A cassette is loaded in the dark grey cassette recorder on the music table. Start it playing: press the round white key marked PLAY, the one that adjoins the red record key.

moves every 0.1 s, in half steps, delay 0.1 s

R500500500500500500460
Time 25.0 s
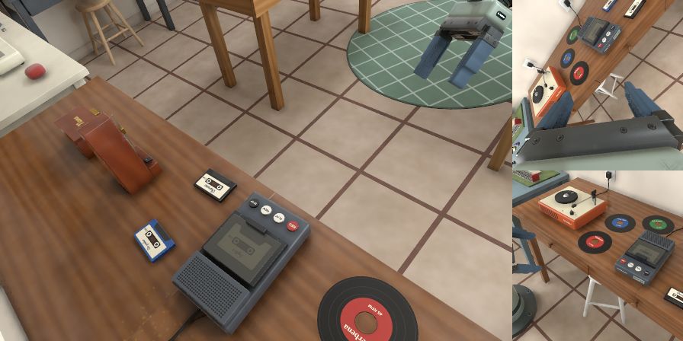C549 R556611381441565453476542588094e606580390

R485506496504502501460
R460514487510504501460
R430524476516506501460
R406532471523508500460
R391540467527510501460
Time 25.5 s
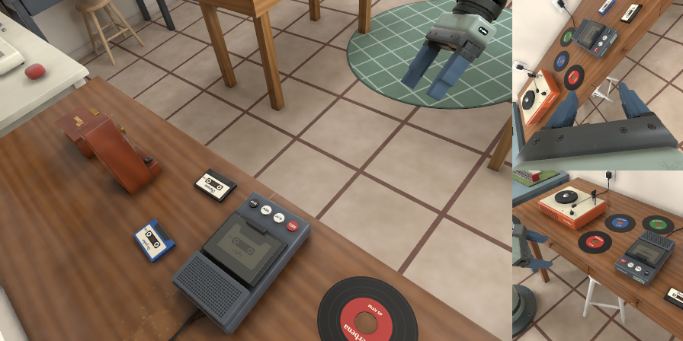C549 R543615377439570462480533592065e596581383

R387544466529510502460
R389546466529510500460
R391548467529512500460
R393550467527512499462
R395554468527510499500
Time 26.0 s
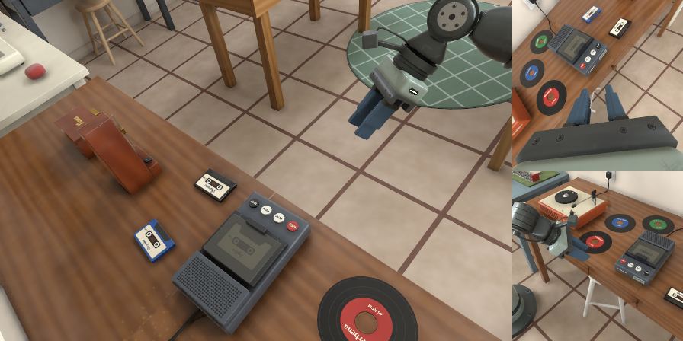C549 R515627369437576486488509599020e572588364

R395556468529510500500
R395562466530510498500
R406560471526510497500
R423554478521508498500
R442544484517506499500
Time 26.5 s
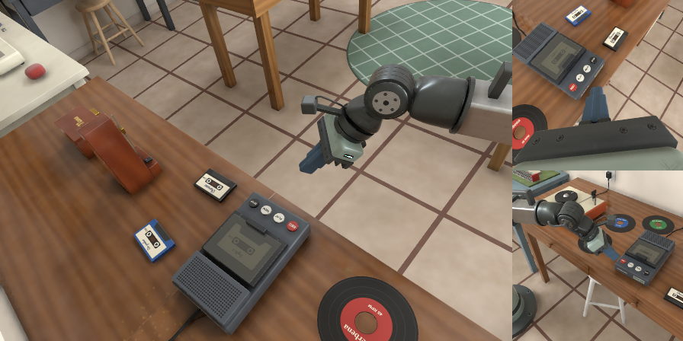C549 R490642361438578509496486599000e549600347

R458534486515504498500
R474524490
hold
R498502499
hold
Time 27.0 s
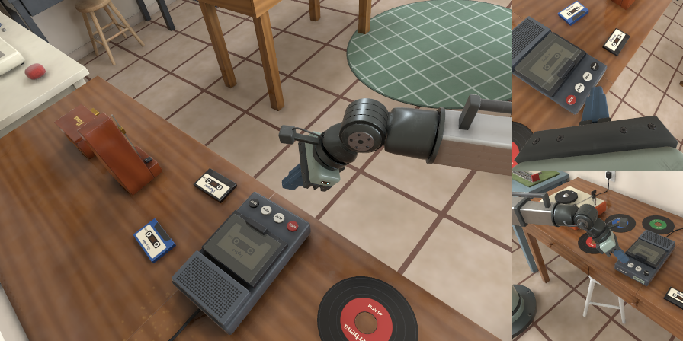C549 R484647359439578515498479598000e543604343

hold
R490506491
R475514478
R465522471
R465528469
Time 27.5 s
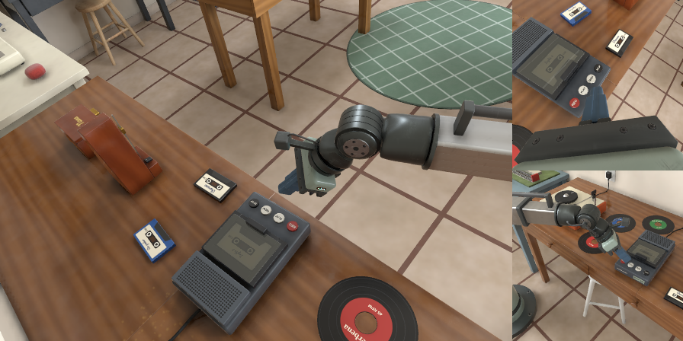C549 R480650356439578515498479598000e539606340

R470534473
R475540478
R485540487
R495536495
R501528498
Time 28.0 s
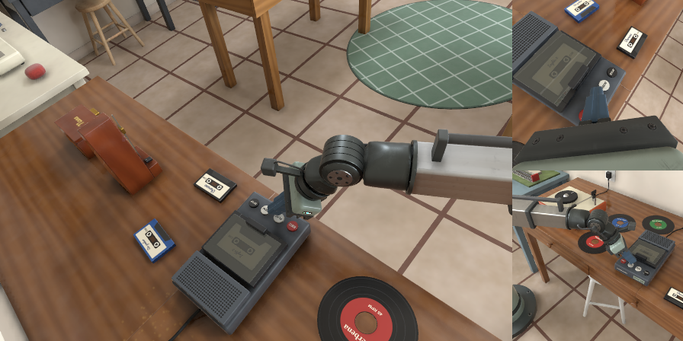C549 R475659351439578515498479598000e534614336

R500524500
R500516500
hold
hold
R501488502
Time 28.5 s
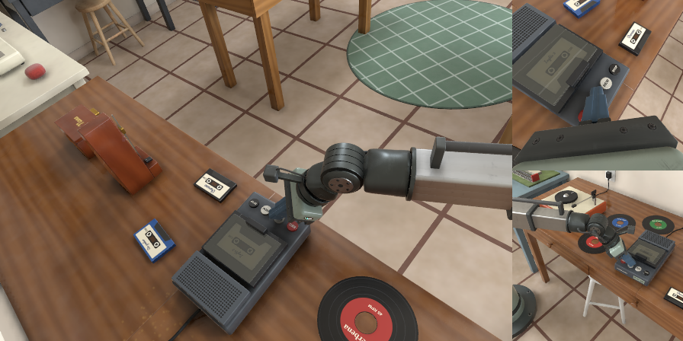C549 R475662351439578515498479598000e534617336

R507466504501502498540
R520438512500504500540
R532428519500504500540
R549426531500506500540
R559436535500506500540
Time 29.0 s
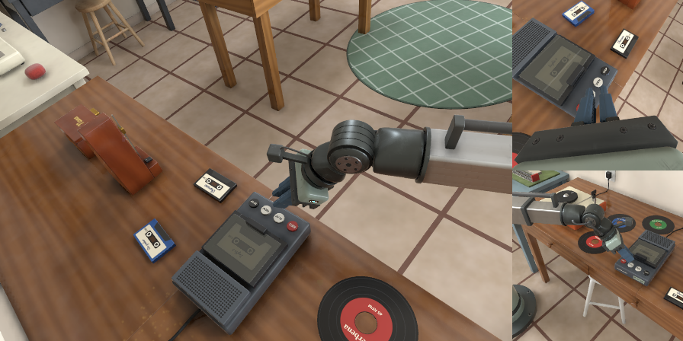C549 R481648355440578517501479598022e540604338

R566446540500508500540
R566454540500508500540
R560466538500508500540
R551474531502506501540
R538484526502506501536
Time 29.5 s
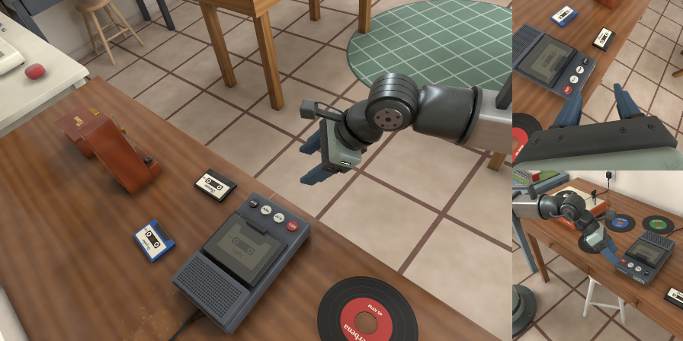C549 R497637364441578521507479598067e554596344

R530486519500504500500
R516494511
R507498504
hold
hold
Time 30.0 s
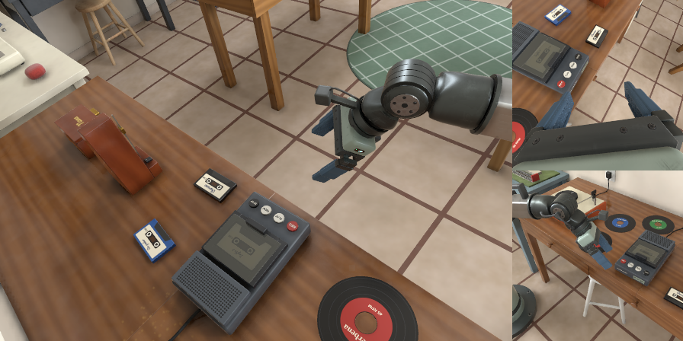C549 R501635367441578522508479597094e558594345

hold
hold
hold
hold
hold
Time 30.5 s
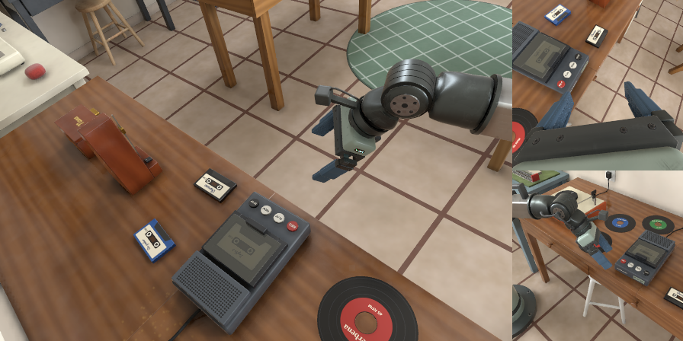C549 R501635367441578522508479597094e558594345

hold
hold
hold
hold
hold
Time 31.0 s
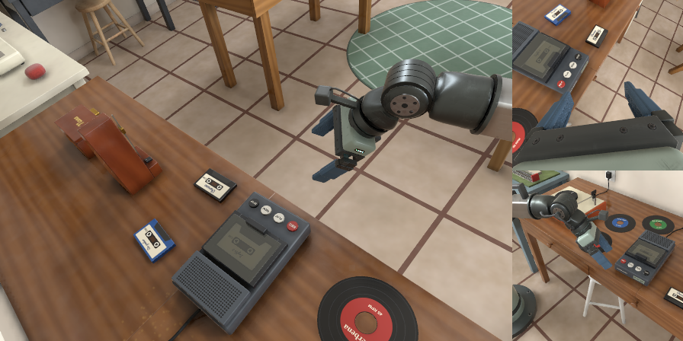C549 R501635367441578522508479597094e558594345

hold
hold
hold
hold
hold
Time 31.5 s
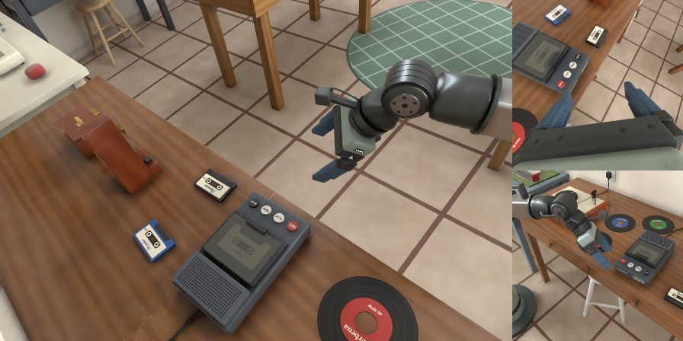C549 R501635367441578522508479597094e558594345

done
